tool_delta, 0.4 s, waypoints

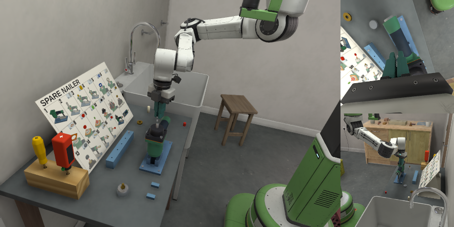R 8 465 746, 0 100 0, 85 0 -52, 8. Base. Camera 657, 6 52 85, 99 -11 0

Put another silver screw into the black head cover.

R465559482499500514492 B500500500
